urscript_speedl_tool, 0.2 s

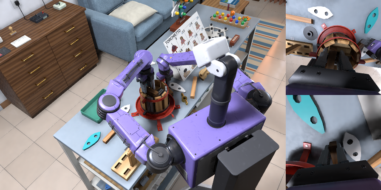R 31 1168 1156, 0 100 0, 86 0 51, 24. L -75 997 982, 0 100 0, 60 0 80, 38. Base. Camera 1206, -7 73 68, 100 10 0

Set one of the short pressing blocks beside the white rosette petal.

speedl(in_tool([0.000, 0.000, 0.000, 0.00, 0.00, 0.00]), a=5) # right
rq_move(255) # right
speedl(in_tool([0.000, 0.000, 0.000, 0.00, 0.00, 0.00]), a=5) # left
rq_move(152) # left
set_base([0.000, 0.000, 0.00])
